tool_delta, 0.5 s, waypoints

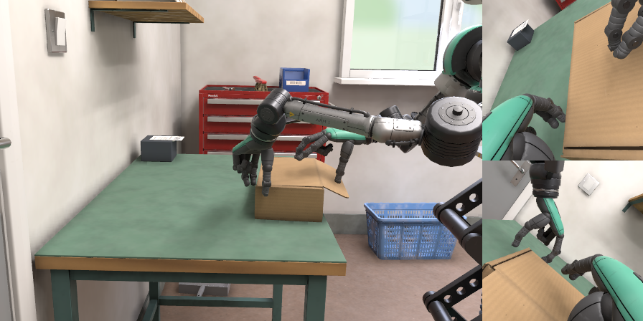R 199 268 1113, -52 85 -5, -85 -52 -11, 96, tips 17 -14 123, 24 105 124, 7 106 125, -10 40 66, -21 39 59. L 43 293 1025, 0 100 0, 38 0 -92, 70, tips 15 -4 124, 24 -90 126, 6 -89 125, -10 -41 66, -22 -39 60. Base. Camera 1152, 0 22 97, 100 -2 0

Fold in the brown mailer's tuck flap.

R494516516499499500499t496502500i500500500m500500500r500500500l500500500 L501501512500500500499t500500500i500500500m500500500r500500500l500500500 B500500500
